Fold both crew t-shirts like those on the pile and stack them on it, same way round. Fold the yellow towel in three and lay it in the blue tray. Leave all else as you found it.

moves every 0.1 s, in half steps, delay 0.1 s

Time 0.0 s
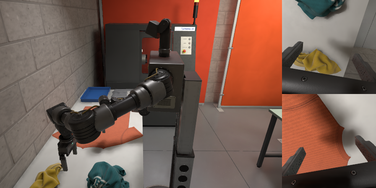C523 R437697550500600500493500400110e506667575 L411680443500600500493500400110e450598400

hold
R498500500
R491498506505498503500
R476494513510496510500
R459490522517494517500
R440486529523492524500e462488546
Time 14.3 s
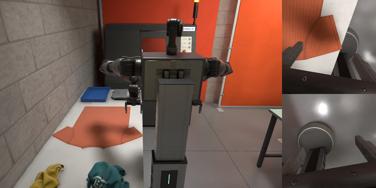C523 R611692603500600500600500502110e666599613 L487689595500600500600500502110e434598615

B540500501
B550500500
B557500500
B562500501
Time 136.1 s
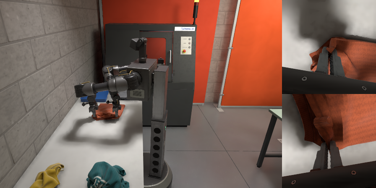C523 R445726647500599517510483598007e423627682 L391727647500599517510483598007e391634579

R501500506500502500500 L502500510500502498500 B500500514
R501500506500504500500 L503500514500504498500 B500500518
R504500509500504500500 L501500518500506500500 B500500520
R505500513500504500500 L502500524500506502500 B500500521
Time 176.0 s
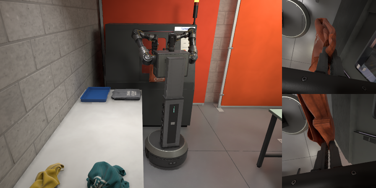C523 R590639862497599513483486598006e654552855 L538638852497599513484486598007e485553827

B504500590
B505500590
B505500591
B504500590
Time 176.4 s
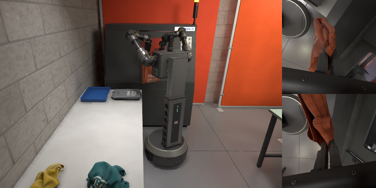C523 R562638861494599512458486590006e626552871 L515638838493599512459486590007e470553801

B504500589
B504500586
B504500585
B504500584
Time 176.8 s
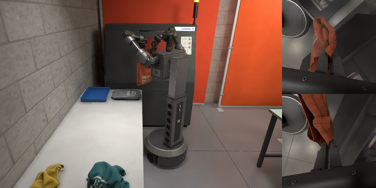C523 R536639854491599510437486577006e595552880 L496638819491599510438486577007e462553772

B504500580
B504500578
B504500573
B503500569
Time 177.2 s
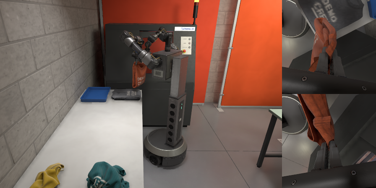C523 R514639841489599508421486560006e566552880 L484638798489599508422486561007e461553744

B503500565
B503500561
B503500556
L500500502 B503500551
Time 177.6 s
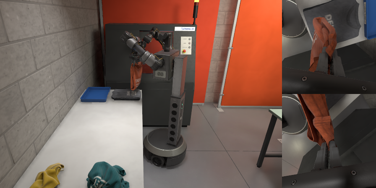C523 R500638828488599506412486545006e542552875 L477638780487599505412486545007e466553722

B502500545
B502500539
B502500534
R504498501 B502500528
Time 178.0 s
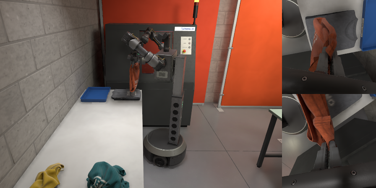C523 R491639817487599504407486533006e526552869 L475638767487599504407486534007e471553707

B501500522
L500500502 B501500516
R502500502 B500500510
hold
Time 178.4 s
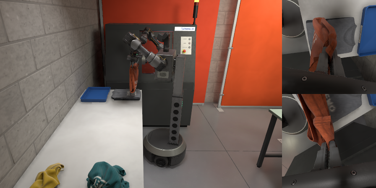C523 R487638811487599503405486527006e519551865 L474638761487599503405486528007e475553700

hold
hold
hold
hold
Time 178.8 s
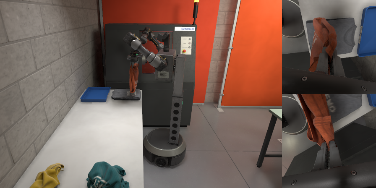C523 R488638811487599503405486527006e518552865 L475638761486599503405486528007e475553699

hold
hold
L504500499
R505500503500496500500 L513500502500496500500
R509500506500492498500 L525500503500492498500
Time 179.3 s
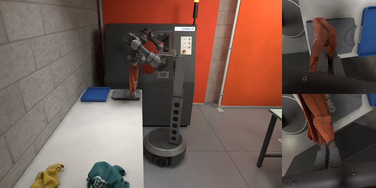C523 R488639811487599503405486527006e518552865 L475638761486599503405486528007e475553699

R516502511499486496500 L540502505499486496500
R523506514499484496500 L550506507499482496500
R525510514499480496500 L556512508499478496500
R525514514499480496500 L556516508499478494500
